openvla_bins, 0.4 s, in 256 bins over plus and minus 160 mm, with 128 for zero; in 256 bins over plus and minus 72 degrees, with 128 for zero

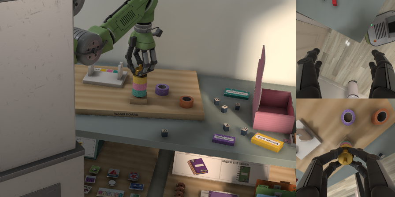R -26 -100 1733, -6 87 48, 71 38 -60, 11, tips 19 -13 145, 18 14 145, -18 14 145, -18 -16 145. L -653 -124 1664, 2 82 58, 24 55 -80, 126, tips 18 74 147, 18 -74 147, -18 -74 147, -18 74 147. Base. Camera 1707, 6 -88 -48

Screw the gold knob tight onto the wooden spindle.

128 128 127 127 138 133 0 128 128 128 128 128 128 128 128 128 128 128 128 128 128 128 128 128 128 255 128 128 128 128 128 128 128 128 128 128 128 128 128 128 128
